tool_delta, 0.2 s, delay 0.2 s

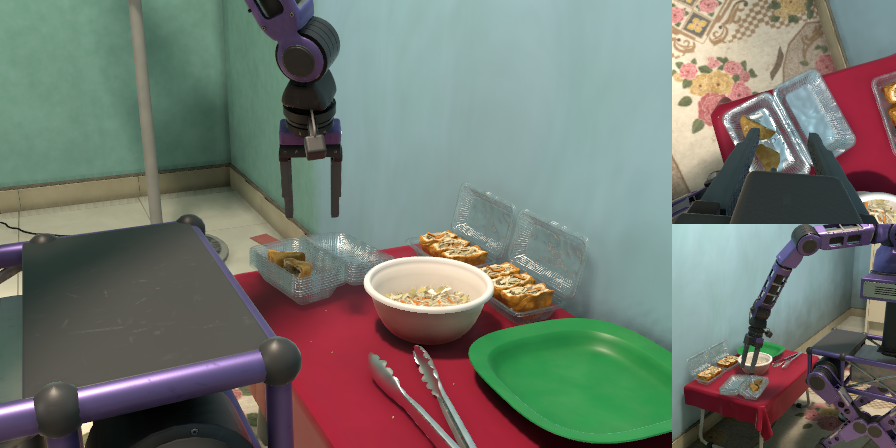R -37 315 954, -1 95 31, 100 0 2, 54. Camera 434, 0 33 94, 100 1 0

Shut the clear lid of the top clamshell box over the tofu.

R448508499489493544484
